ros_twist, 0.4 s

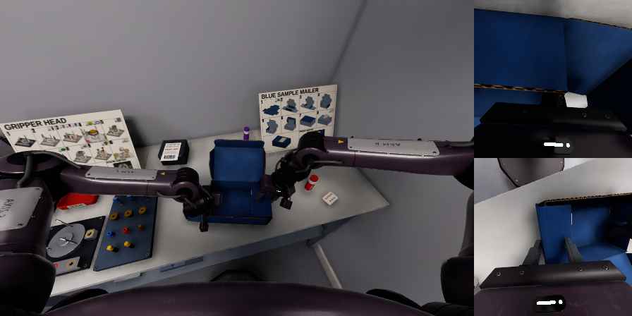R 411 -106 67, 1 30 -95, 4 95 30, 45. L 451 106 20, 56 -3 -83, 5 100 0, 2. Base. Head 0 49. Camera 131 -1 624, 66 0 -75, 0 -100 0

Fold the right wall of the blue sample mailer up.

right_twist: {linear: {x: 0.001, y: 0.011, z: -0.095}, angular: {x: -0.66, y: 0.02, z: 0.00}}
right_gripper: {position: 0.036}
left_twist: {linear: {x: 0.000, y: 0.003, z: -0.001}, angular: {x: 0.00, y: 0.00, z: 0.00}}
left_gripper: {position: 0.000}
cmd_vel: {linear: {x: 0.000, y: 0.000}, angular: {z: 0.000}}
head: {pan: 0.00, tilt: 0.00}
